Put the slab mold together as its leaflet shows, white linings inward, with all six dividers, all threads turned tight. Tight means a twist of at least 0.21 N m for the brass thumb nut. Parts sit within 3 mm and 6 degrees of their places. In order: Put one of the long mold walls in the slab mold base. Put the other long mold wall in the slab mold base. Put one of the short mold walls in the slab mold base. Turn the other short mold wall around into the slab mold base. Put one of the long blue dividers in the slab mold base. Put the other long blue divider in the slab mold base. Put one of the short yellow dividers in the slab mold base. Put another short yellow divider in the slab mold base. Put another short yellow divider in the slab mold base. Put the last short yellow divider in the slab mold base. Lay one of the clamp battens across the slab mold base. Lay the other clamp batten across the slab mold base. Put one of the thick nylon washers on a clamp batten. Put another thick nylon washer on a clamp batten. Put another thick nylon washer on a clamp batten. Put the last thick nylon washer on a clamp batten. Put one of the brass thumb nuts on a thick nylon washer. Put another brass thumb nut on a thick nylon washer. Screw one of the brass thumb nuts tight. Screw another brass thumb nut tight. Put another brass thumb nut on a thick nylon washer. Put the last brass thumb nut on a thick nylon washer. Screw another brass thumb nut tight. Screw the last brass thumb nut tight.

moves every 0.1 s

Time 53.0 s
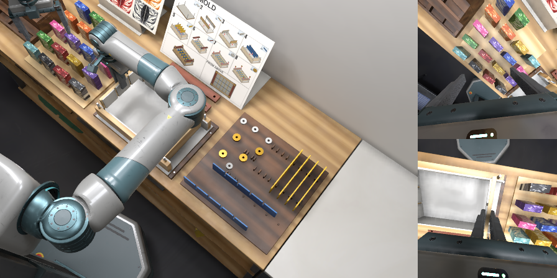C566 R421811443500600500423500564013e483746384 L358790481500600500598500521128e277734458

R500507499
R500506499
R500506499
R500506498
R501505498
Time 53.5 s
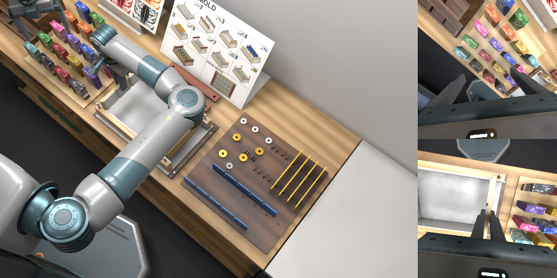C566 R421814443500600499423501564013e483748384 L358790481500600500598500521128e277734458

hold
R501501499
hold
hold
hold
R500506498
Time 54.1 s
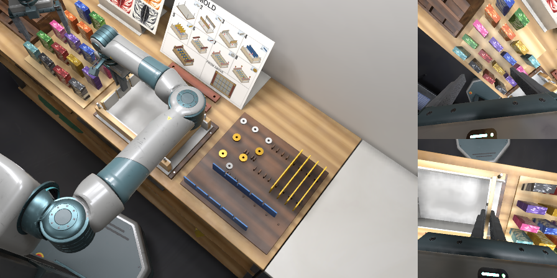C566 R421815443500600500423500564013e483748384 L358790481500600500598500521128e277734458

R500514498
R500523498
R500528499
R500526499
R501521499
